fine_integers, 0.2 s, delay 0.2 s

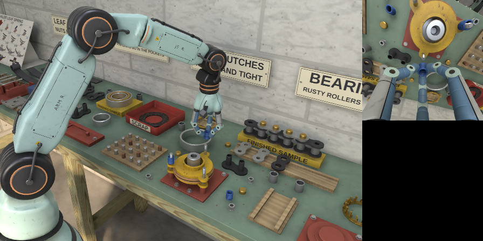R 454 -223 149, 1 -1 -100, 15 99 0, 16, tips 0 -16 146, 15 8 146, -14 8 147. Base. Camera -337 -685 707, 71 51 -49, 59 -81 0
45438,-22251,14859,2306,31228,-78,1643,0,-1619,14634,1462,824,14618,-1359,781,14690,0,0,0

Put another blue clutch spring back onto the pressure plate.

44301,-22395,13337,2700,31283,-77,203,0,-786,14275,390,221,14080,-249,143,14124,3,-2,1
